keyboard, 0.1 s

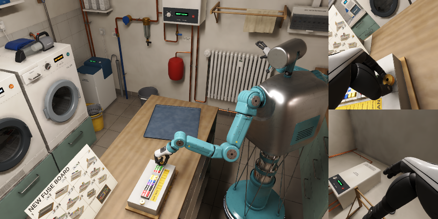R 691 719 1731, -29 22 93, -39 -91 9, 96, tips 15 -12 123, 21 106 124, 4 106 125. L -46 1079 969, 0 100 -1, 100 0 2, 6, tips 12 -31 123, 16 -60 125, 7 -44 69. Base. Camera 2014, -2 58 81, 100 3 0

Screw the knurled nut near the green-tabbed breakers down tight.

L> s1 e3 x6
